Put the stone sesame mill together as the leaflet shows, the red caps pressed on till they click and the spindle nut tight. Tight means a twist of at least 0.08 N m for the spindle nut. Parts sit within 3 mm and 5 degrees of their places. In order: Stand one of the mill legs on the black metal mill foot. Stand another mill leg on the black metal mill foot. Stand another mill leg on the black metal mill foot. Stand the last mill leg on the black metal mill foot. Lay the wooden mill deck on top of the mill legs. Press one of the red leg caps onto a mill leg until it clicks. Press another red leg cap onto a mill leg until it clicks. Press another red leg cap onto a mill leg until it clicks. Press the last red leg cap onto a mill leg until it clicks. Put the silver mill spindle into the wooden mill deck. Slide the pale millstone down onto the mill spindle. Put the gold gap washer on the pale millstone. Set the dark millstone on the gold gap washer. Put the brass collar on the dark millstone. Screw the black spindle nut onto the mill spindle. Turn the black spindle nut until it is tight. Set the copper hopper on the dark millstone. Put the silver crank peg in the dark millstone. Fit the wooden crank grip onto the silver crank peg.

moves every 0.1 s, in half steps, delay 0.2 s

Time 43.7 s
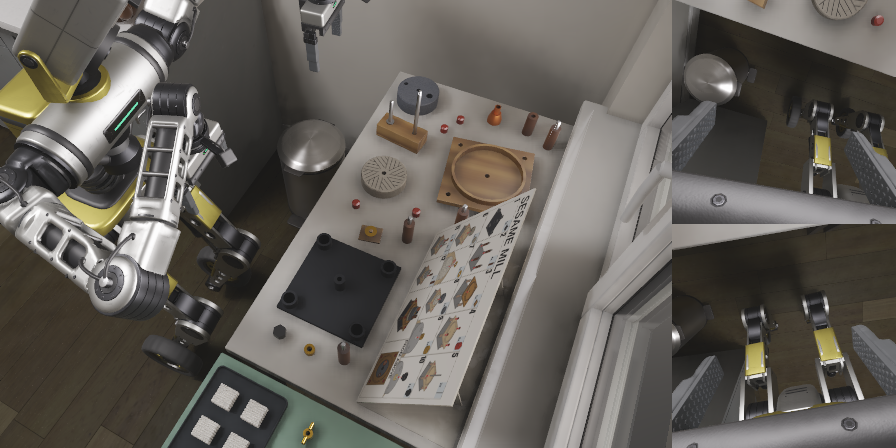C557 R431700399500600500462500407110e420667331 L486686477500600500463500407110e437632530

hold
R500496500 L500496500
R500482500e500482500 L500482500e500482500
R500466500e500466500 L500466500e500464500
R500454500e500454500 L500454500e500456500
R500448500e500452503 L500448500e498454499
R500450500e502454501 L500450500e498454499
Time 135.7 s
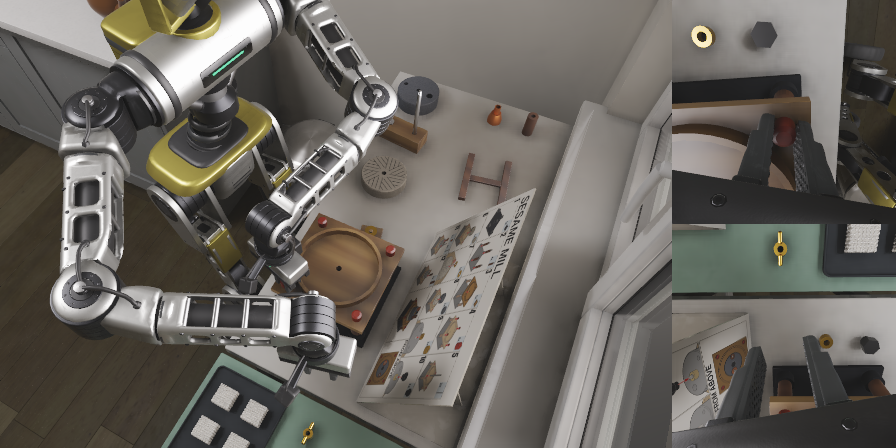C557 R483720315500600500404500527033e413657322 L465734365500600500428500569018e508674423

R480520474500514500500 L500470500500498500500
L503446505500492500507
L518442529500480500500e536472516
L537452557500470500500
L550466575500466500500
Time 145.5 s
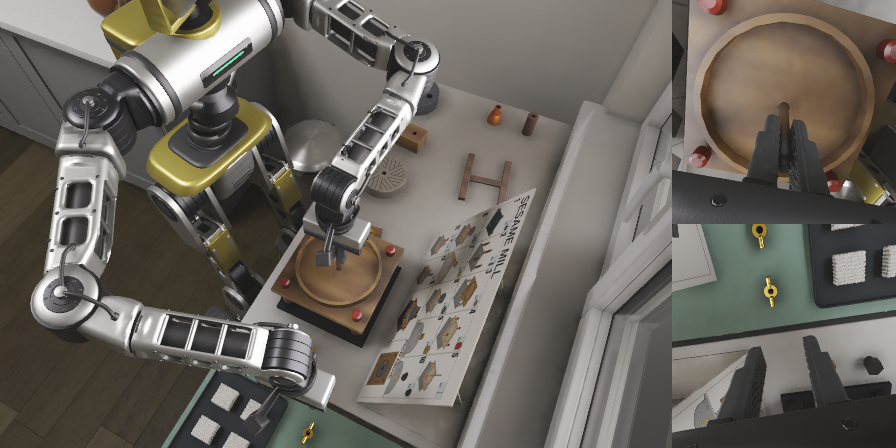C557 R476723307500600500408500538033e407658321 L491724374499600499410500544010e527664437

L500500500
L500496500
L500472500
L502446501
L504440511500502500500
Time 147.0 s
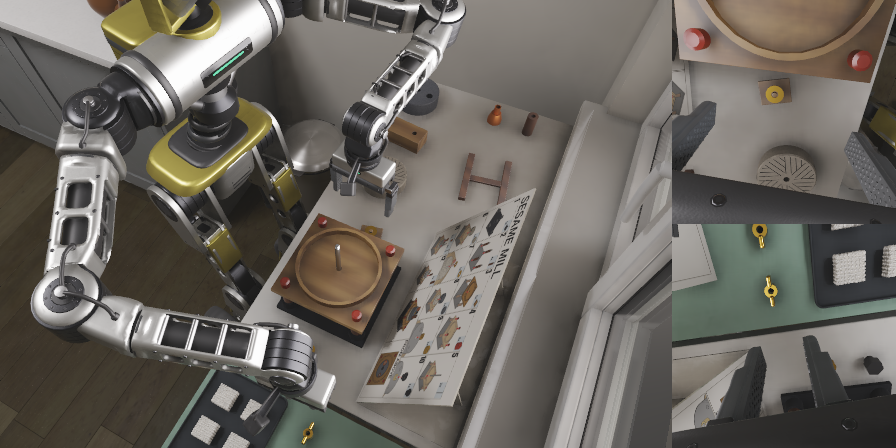C557 R476723307500600500408500538033e407658321 L505721407500600499417500555110e541661467

L537530592503510500500
L535530591503510500500e490492604
L536532590501508498500e481492602
L536534590500510500500e472490600
L533540587500510500500e466494592
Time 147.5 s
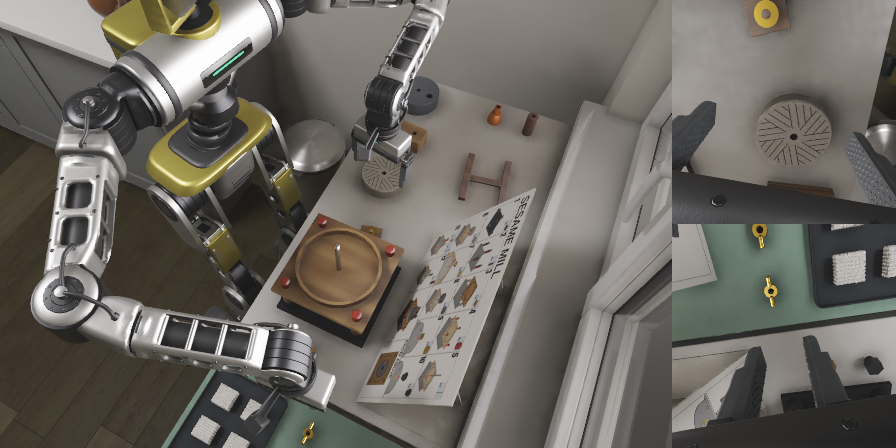C557 R476723307500600500408500538033e407658321 L515729432500600500422500563110e541662495

L525548568501510498500
L519552548503508500500
L511534524
L504510508500502500500
hold
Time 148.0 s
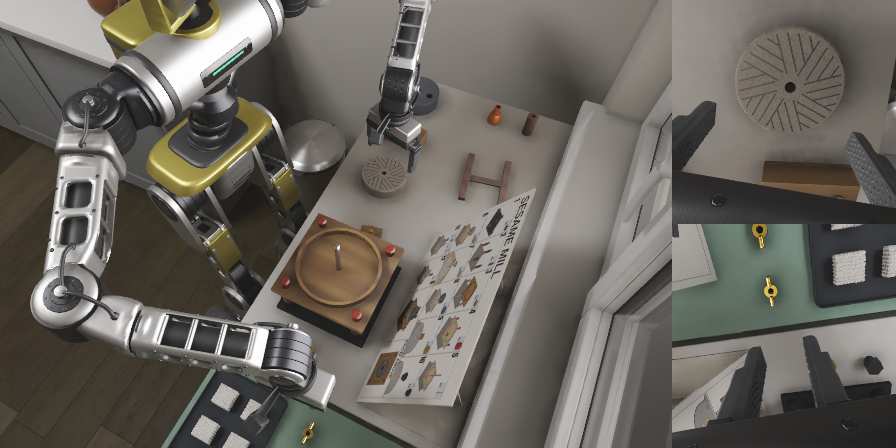C557 R476723307500600500408500538033e407658321 L522741450500600500428500569110e534662516

hold
L501528498
L501556498500498500500
L498566499
L497560498
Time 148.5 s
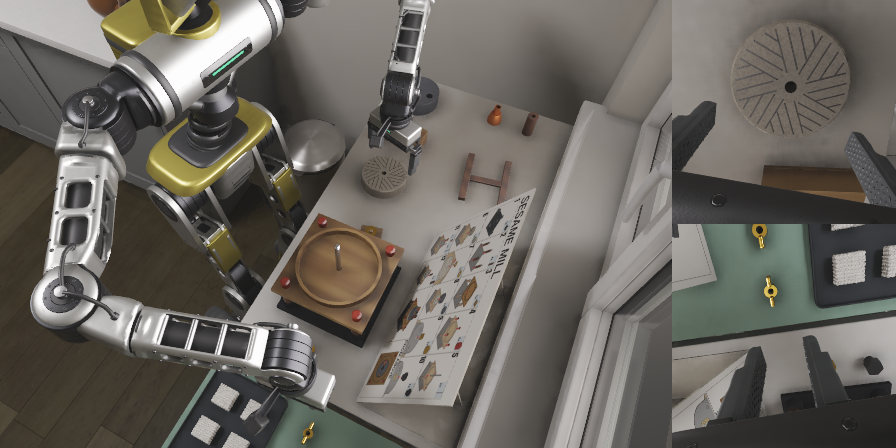C557 R476723307500600500408500538033e407658321 L522744450500600500428500570110e534663517

L490540490
L485518483
L484504482
L485500483
hold
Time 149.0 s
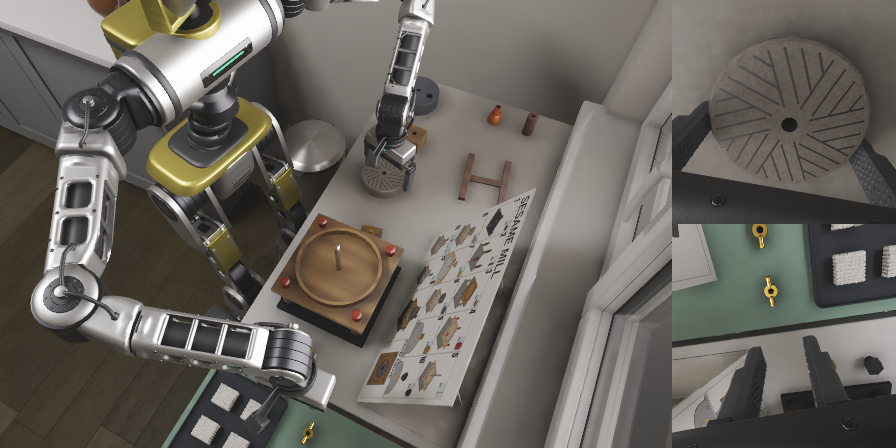C557 R476723307500600500408500538033e407658321 L520757448500600500428500569110e535669511

L495500493
hold
L498500499500500500490
L500500500500500500490
L500500500500500500490
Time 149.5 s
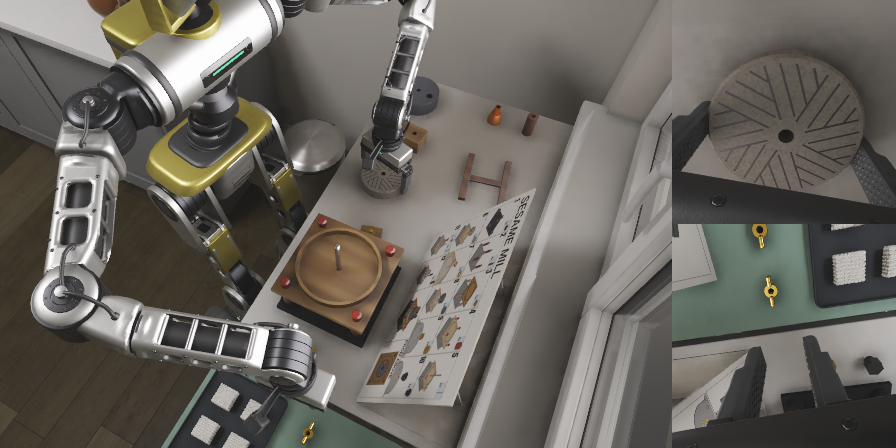C557 R476723307500600500408500538033e407658321 L518757446500600500428500569110e536670508

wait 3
L500482500
L500462500500498500500
L501432496498494499500
L500408497500488500500e502458520
L498396496500484500500
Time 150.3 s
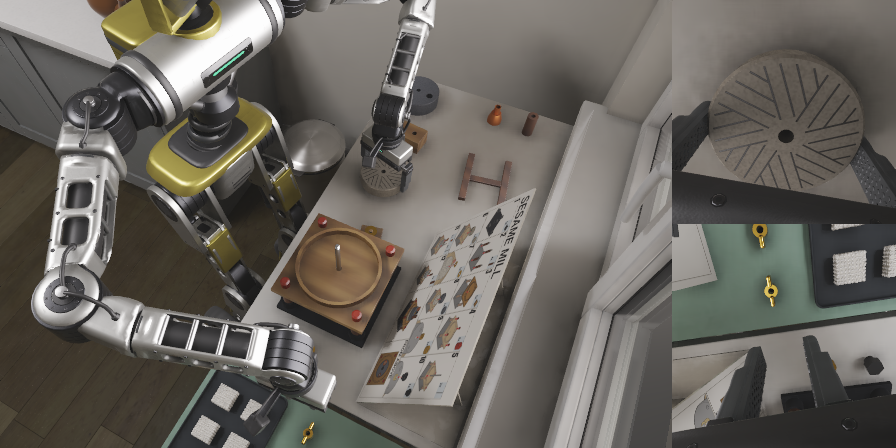C557 R477723307500600500408500538033e407658321 L518753446500600501427500569110e536669509

L497396490500484500500
L490402474500482500500
L483410454500480500500
L475428432500482500500
L471444417498482499500e529484401
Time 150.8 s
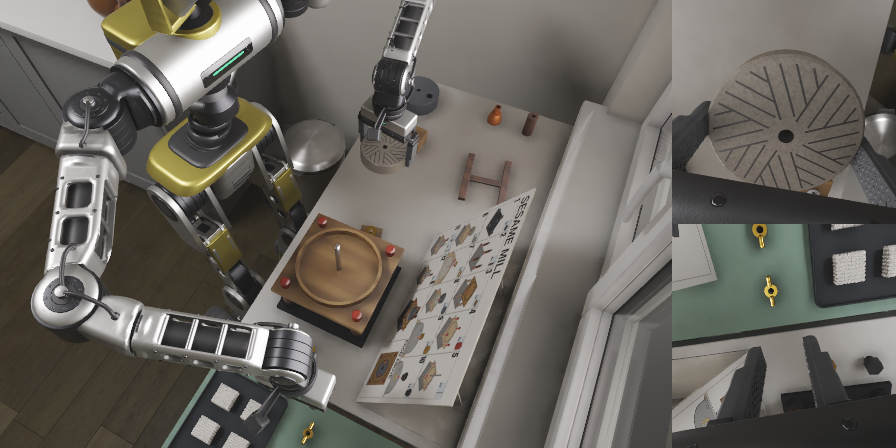C557 R476723307500600500408500538033e407658321 L517728444500600500418500558110e537660511

L468458408498482499500e524488389
L466466407499484502500e514490389
L464468406499484502500
L466468407497484500500
L466468407498484499500
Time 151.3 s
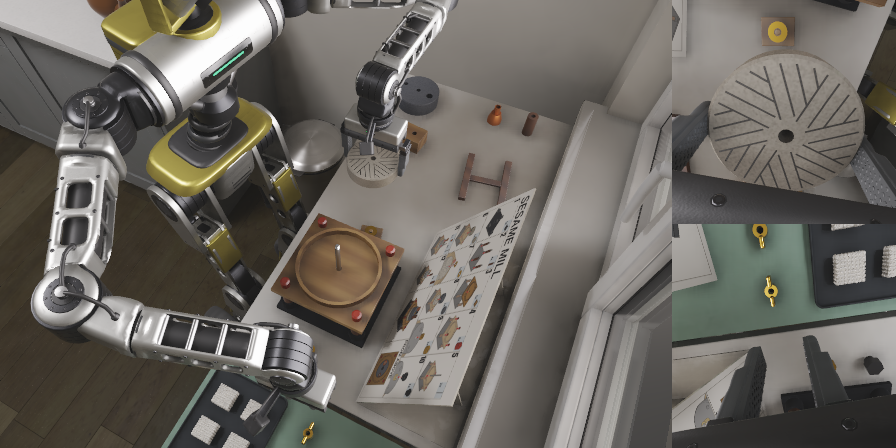C557 R476723307500600500408500538033e407658321 L509714422500600501410500543110e543657485

L466468407498484499500
L464466406497484500500
L464468406499484502500
L466470407500484500500e461480411
L468476411498484499500e456482420
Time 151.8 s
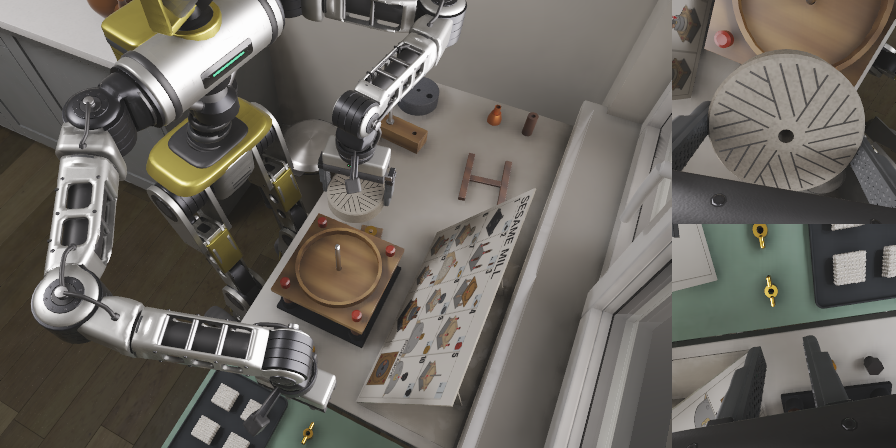C557 R476723306500600500408500538033e407658321 L500707396500600500404500528110e539654457

L474500429497486500500e464496442
L483522454497488500500
L494520478498492499500
hold
hold
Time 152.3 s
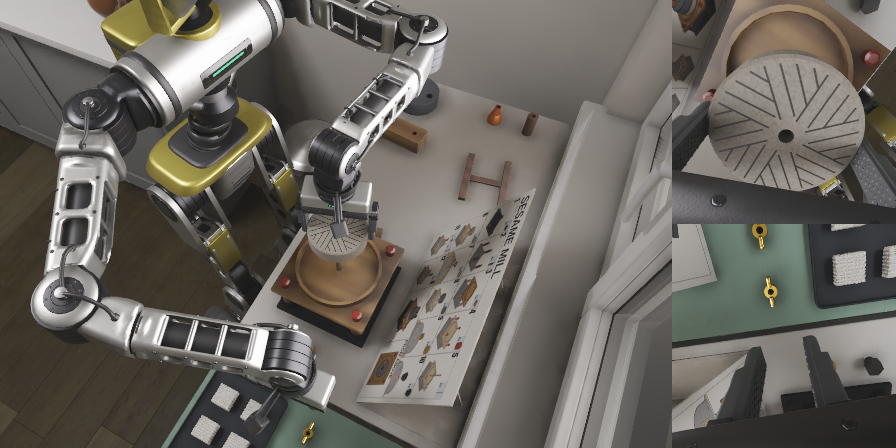C557 R476724306500600500408500538033e407658321 L492706376500600501401500515110e528653438

L500496503
hold
hold
L500508500
L500518500
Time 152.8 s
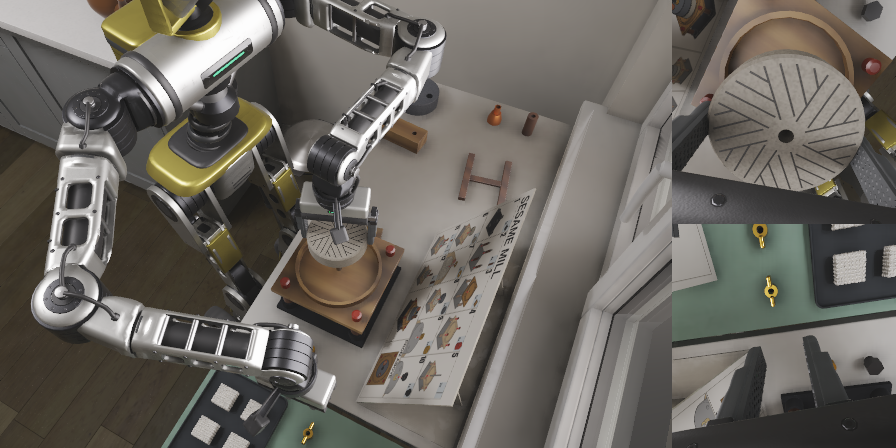C557 R476723307500600500408500538033e407658321 L492707375500600500401500514110e528653437

L499518502
L498512499
L498506499
hold
hold
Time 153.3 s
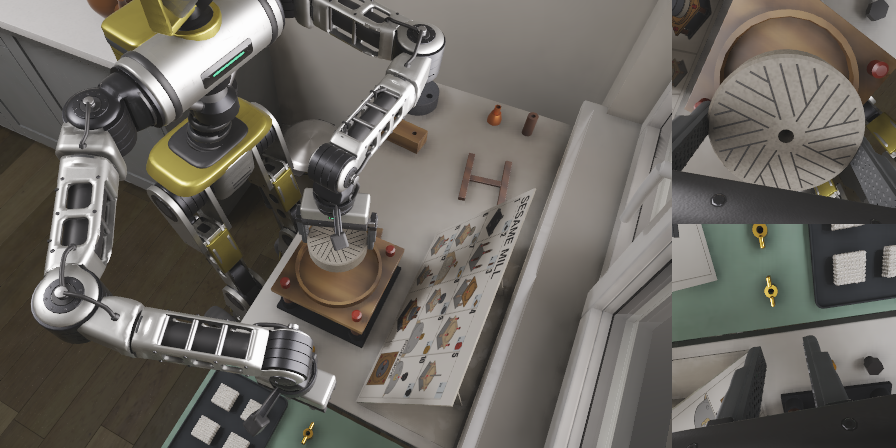C557 R476723307500600500408500538033e407658321 L492712375500600500401500514110e528656437

hold
L499506502
L499520502
L502534501
L503540500
L500544500
